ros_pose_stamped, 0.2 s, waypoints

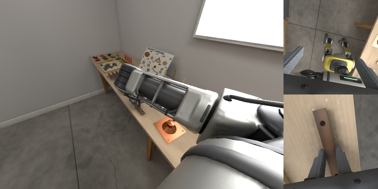R 532 -306 839, 0 0 -100, 1 100 0, 21. L 305 152 1414, 0 0 -100, 0 -100 0, 110. Base. Head -35 40. Camera 110 -49 1371, 63 -44 -64, -57 -82 0
right_pose: {position: {x: 0.5319, y: -0.3063, z: 0.8391}, orientation: {x: -0.003, y: -1.000, z: -0.001, w: 0.000}}
right_gripper: {position: 0.0213}
left_pose: {position: {x: 0.3054, y: 0.1521, z: 1.4141}, orientation: {x: -1.000, y: 0.000, z: 0.001, w: 0.000}}
left_gripper: {position: 0.1100}
base: {forward: 0.0000, left: 0.0000, turn_left: 0.000}
head: {pan: -0.609, tilt: 0.696}

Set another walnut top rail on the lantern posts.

right_pose: {position: {x: 0.5318, y: -0.3064, z: 0.8649}, orientation: {x: -0.003, y: -1.000, z: 0.000, w: 0.001}}
right_gripper: {position: 0.0000}
left_pose: {position: {x: 0.3052, y: 0.1523, z: 1.4141}, orientation: {x: -1.000, y: 0.000, z: 0.001, w: 0.000}}
